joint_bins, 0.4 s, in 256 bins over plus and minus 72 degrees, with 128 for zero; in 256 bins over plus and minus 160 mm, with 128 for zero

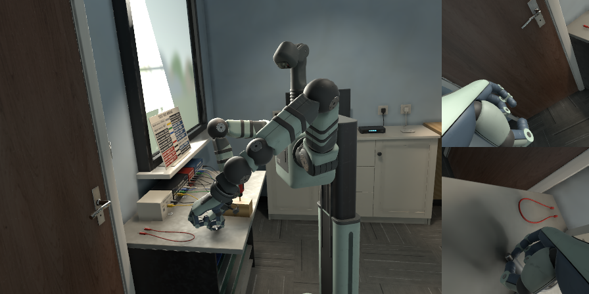R joints 108 -9 19 120 35 41 26, 406 -137 5, -6 -9 -99, 100 -3 -6, 3, tips 15 27 90, 16 48 92, 5 38 53, -8 35 47. L joints 169 34 -23 107 -7 -26 -39, 477 383 305, -3 -17 -99, -99 16 0, 13, tips 14 -21 91, 14 -58 92, 6 -37 62, -8 -34 56. Torso joints 733. Base. Camera 520 1197 739, -12 -96 -25, -99 15 -8

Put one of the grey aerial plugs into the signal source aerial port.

124 129 137 115 149 109 170 0 128 128 128 128 128 128 128 128 128 128 128 128 128 128 128 128 128 128 128 44 128 128 128 128 128 128 128 128 128 128 128 128 128 128 128 128
